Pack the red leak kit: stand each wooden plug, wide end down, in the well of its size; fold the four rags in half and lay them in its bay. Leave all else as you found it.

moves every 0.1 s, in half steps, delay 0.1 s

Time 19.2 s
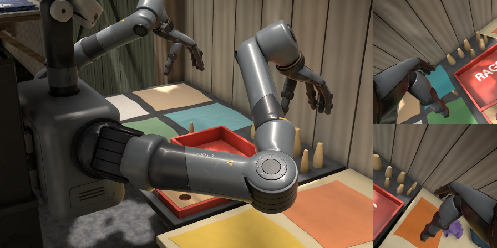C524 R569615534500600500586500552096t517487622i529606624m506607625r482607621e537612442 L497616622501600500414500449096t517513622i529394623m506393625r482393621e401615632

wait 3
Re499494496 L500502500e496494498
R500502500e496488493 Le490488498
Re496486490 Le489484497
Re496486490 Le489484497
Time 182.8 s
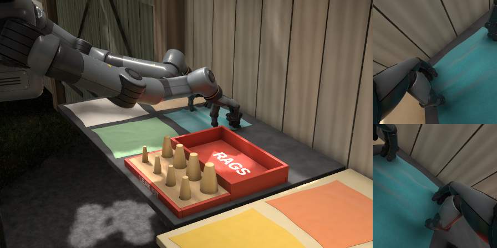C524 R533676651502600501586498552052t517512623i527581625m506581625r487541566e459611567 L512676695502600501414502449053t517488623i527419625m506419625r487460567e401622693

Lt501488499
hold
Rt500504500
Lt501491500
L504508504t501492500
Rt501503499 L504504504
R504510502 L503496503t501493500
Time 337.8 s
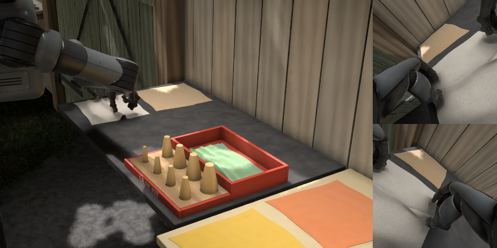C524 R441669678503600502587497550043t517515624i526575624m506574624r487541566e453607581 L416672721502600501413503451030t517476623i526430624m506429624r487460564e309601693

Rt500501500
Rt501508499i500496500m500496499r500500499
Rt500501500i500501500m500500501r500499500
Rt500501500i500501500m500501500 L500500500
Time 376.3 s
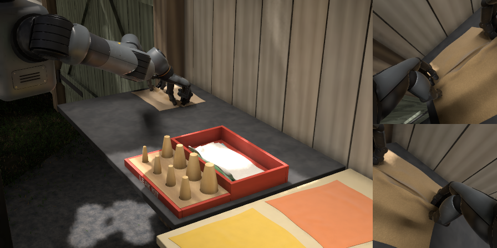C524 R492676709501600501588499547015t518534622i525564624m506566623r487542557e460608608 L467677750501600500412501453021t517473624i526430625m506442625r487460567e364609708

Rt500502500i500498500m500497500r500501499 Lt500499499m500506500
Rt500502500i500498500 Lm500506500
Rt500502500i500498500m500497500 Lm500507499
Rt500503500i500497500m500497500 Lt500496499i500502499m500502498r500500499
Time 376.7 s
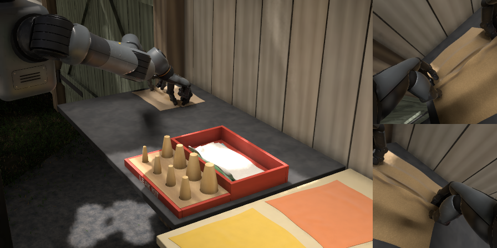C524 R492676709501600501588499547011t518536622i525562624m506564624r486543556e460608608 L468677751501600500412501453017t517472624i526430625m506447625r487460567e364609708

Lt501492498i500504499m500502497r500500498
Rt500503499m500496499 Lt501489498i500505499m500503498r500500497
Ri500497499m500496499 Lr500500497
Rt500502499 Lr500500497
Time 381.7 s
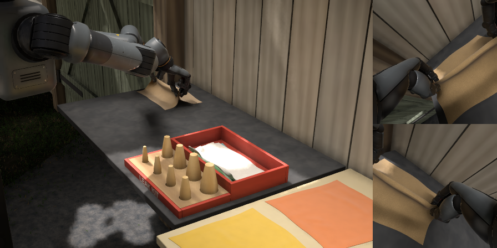C524 R492666709501600501589499547000t517541622i524557624m506555623r486543556e464604606 L467667751500600500412500453000t519459622i524443623m506452625r486457557e362605710

R496466496 L494466497e490480512
R493460496 L493460496
R492454494 L490456493
R490450490 L489450488
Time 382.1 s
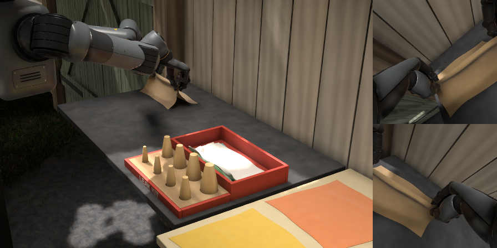C524 R491659708501600501589499547000t517541622i524557624m506555623r486543556e466601605 L466661750500600500412501453000t519459622i524443623m506452625r486457557e359602712

R486450485 L486450485499500501500
R485452484e520480484 L486452483
R485456481 L485456481
R486464483 L485464484
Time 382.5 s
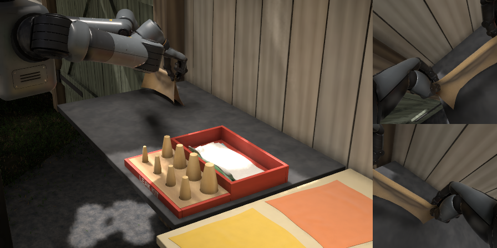C524 R488649706500600501589499546000t517541622i524557624m506555623r486543556e471598601 L464650747500600500412500453000t519459622i524443623m506452625r486457557e354598714

R486470485 L486470485
R489476488499500501500 L489476488
R490482490 L490484490
R493488493 L495488491
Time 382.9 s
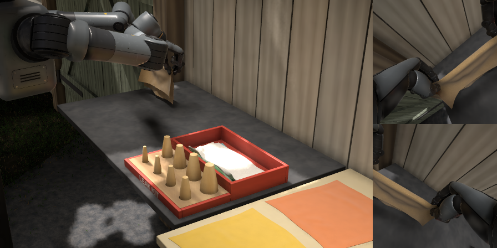C524 R485642702500600501589500546000t517541622i524557624m506555623r486543556e473596599 L461643744500600500412500453000t519459622i524443623m506452625r486457557e350596715

R499492496 L497492494
hold
hold
hold
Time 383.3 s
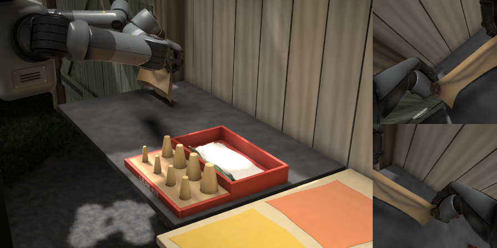C524 R484640701500600500589500547000t517541622i524557624m506555623r486543556e474596598 L460641743500600500412500453000t519459622i524443623m506452625r486457557e349595716

R499500499
B500500494
B500500481
L501500499 B500500462
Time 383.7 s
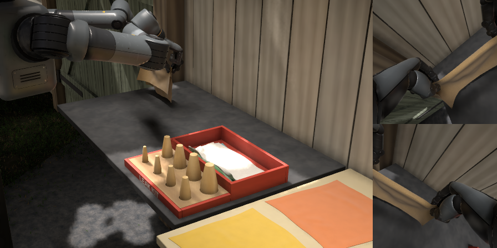C524 R484640701500600500589500546000t517541622i524557624m506555623r486543556e474596597 L460641743500600500411500454000t519459622i524443623m506452625r486457557e350595716

R504500496 L504500496 B500500446
R506500495 B500500436
L504498496 B500500432
B500500431
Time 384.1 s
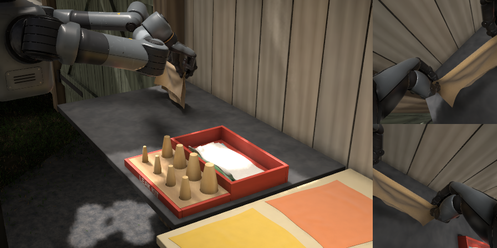C524 R499640682500600500594500533000t517541622i524557624m506555623r486543556e474596582 L481641727500600500406500467000t519459622i524443623m506452625r486457557e368595716

R497498500 B500500436
B500500445
B500500459
B500500475
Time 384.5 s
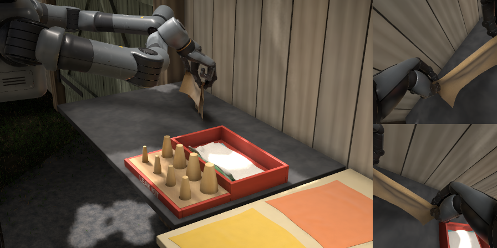C524 R515640654500600500599500515000t517541622i524557624m506555623r486543556e470596560 L506641702500600500401500485000t519459622i524443623m506452625r486457557e392595713

R498500504 L497500503 B500500491
R496500507 L494500505
hold
hold
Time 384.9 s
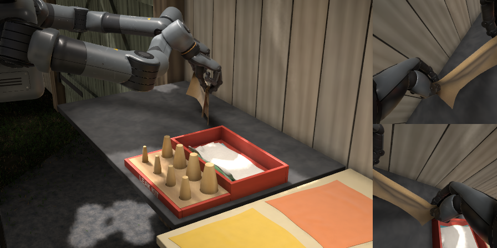C524 R517640647500600500599500510000t517541622i524557624m506555623r486543556e469596556 L511641695500600500401500490000t519459622i524443623m506452625r486457557e398595711

hold
hold
hold
hold
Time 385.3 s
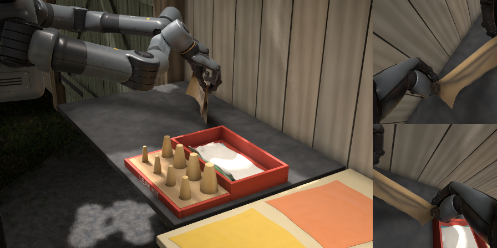C524 R517640648500600500599500510000t517541622i524557624m506555623r486543556e469596556 L510641695500600500401500490000t519459622i524443623m506452625r486457557e397595712

hold
hold
hold
hold
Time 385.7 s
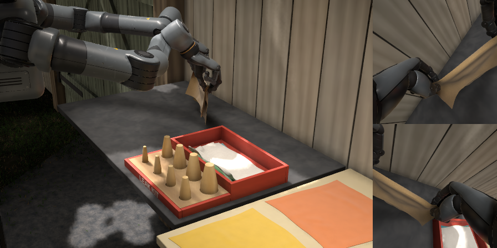C524 R517640648500600500599500510000t517541622i524557624m506555623r486543556e469596556 L510641696500600500401500490000t519459622i524443623m506452625r486457557e397595712

hold
hold
hold
hold
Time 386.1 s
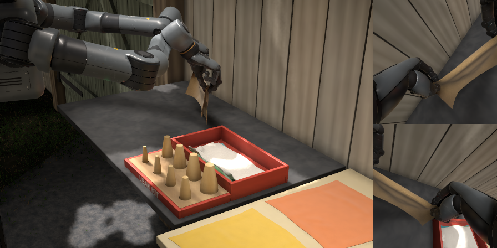C524 R517640648500600500599500510000t517541622i524557624m506555623r486543556e469596556 L510641695500600500401500490000t519459622i524443623m506452625r486457557e397595711

hold
hold
hold
hold
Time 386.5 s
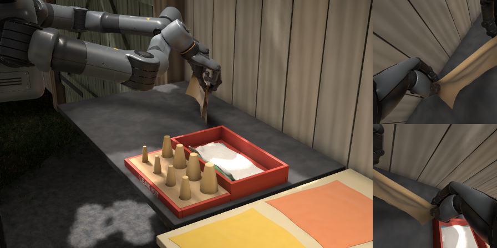C524 R517640648500600500599500510000t517541622i524557624m506555623r486543556e469596556 L510641695500600500401500490000t519459622i524443623m506452625r486457557e397595712

hold
R501500499
R506500497500498500500 L501500499
R513498493500494500500 L502500496500498500500
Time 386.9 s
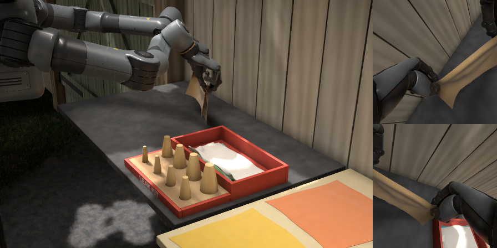C524 R517640648500600500599500510000t517541622i524557624m506555623r486543556e469596556 L510641695500600500401500490000t519459622i524443623m506452625r486457557e397595712

R520498492500492500500 L503498494500496500500
R527498488500490500500 L506498489500492500500
R533498486500486500500 L512496481500488500500
R539498480500484500500 L518498472500482500500
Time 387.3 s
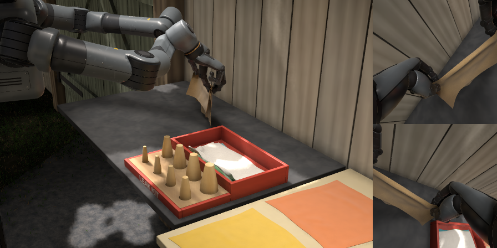C524 R521640646500600500599500516000t517541622i524557624m506555623r486543556e469595554 L511641694500600500401500487000t519459622i524443623m506452625r486457557e398596711

R543498476500484500500 L522496465501480499500
R551498469501482499500 L524498456501478499500
R554498464501480499500 L526498449500478500500
R554500458500480500500 L526498443500478500500
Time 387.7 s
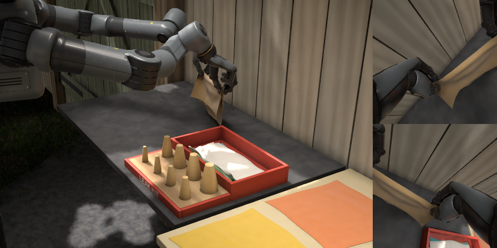C524 R529640642500600500596500526000t517541622i524557624m506555623r486543556e470594550 L515641688500600500403500474000t519459622i524443623m506452625r486457557e405598706

R553500454500482500500 L526498440503480500500
R550500451500484500500e502488470 L526500440503484500500
R547500448500486500500e502488470 L528500439500488500500
R543502446500490500500e501492472 L528502436500490500500
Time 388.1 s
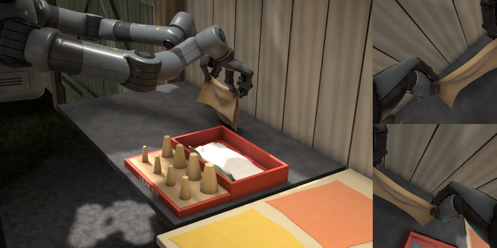C524 R542640631500600500591500541000t517541622i524557624m506555623r486543556e471592544 L521641674500600500409500458000t519459622i524443623m506452625r486457557e414600698

R540502443500492500500 L528502436501492499500
R539502442501492499500 L529502435501492499500
R537504440501494499500 L531502436500494500500e540490449
R537504440500496500500 L531502436500496500500
